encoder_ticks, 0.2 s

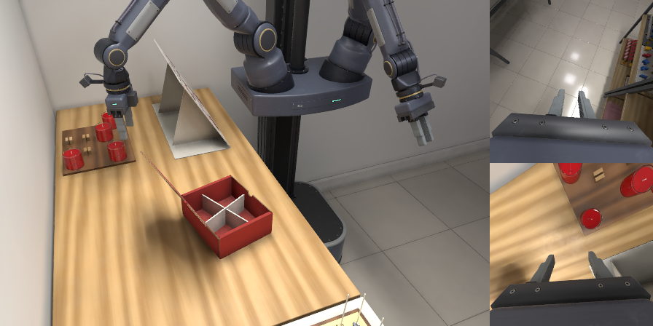R joints 66 24 -6 87 -4 50 38, 203 -648 151, 1 1 -100, -95 31 -1, 66. L joints -56 58 -53 114 16 3 27, 520 145 150, 54 21 -82, 35 -94 0, 26. Torso joints 579. Base. Camera 1248 -635 726, -77 26 -58, 32 95 0
2804,2321,1978,3042,2002,2617,2483,66,1408,2707,1440,3348,2228,2079,2357,26,579,0,0,2048

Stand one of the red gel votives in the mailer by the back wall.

2866,2347,1960,3010,2040,2613,2460,71,1409,2707,1440,3348,2228,2078,2357,26,579,0,0,2048
